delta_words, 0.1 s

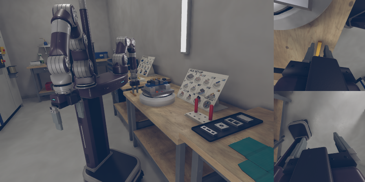R -284 282 550, 0 100 0, -48 0 -88, 94. L -47 490 1518, 0 100 0, -92 0 -38, 34. Base. Camera 537, -2 30 95, 100 6 0

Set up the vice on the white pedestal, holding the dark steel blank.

R right 0 tipaway 0 L left 1 down 11 away 1 tipaway 0 B500500500
